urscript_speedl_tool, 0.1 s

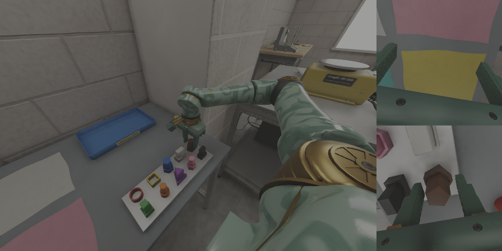R 9 407 377, 0 100 0, -74 0 67, 44. L -443 280 -58, 1 100 -1, 61 -1 -79, 110. Base. Camera 460, 0 63 77, 100 0 0

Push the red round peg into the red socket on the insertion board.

speedl(in_tool([0.005, -0.001, -0.086, 0.00, 0.00, 0.00]), a=5) # right
rq_move(134) # right
speedl(in_tool([0.000, 0.000, 0.000, 0.00, 0.00, 0.00]), a=5) # left
rq_move(0) # left
set_base([0.000, 0.000, 0.00])
